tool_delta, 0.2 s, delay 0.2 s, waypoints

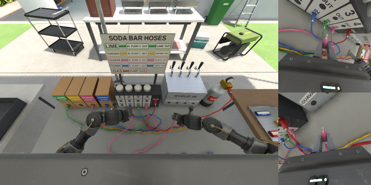R 266 727 296, -17 85 49, 93 31 -22, 16. L -55 666 300, 41 78 46, 86 -51 10, 16. Base. Head 0 54. Camera 823, 0 81 58, 100 0 0

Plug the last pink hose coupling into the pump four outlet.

R539482544503495487484 L493582554502496514484 B500500500
